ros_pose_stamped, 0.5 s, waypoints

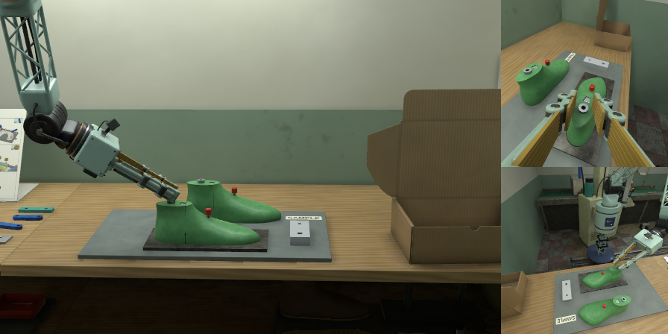R 842 -237 150, 22 -79 -57, -97 -25 -2, 34. Base. Camera -767 -541 662, 96 6 -27, 6 -100 -1
pose: {position: {x: 0.8419, y: -0.2369, z: 0.1501}, orientation: {x: 0.699, y: -0.544, z: 0.372, w: 0.278}}
gripper: {position: 0.0337}
base: {forward: 0.0000, left: 0.0000, turn_left: 0.000}

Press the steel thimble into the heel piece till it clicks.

pose: {position: {x: 0.8419, y: -0.2369, z: 0.1521}, orientation: {x: 0.704, y: -0.539, z: 0.368, w: 0.280}}
gripper: {position: 0.0067}
base: {forward: 0.0000, left: -0.0002, turn_left: 0.000}
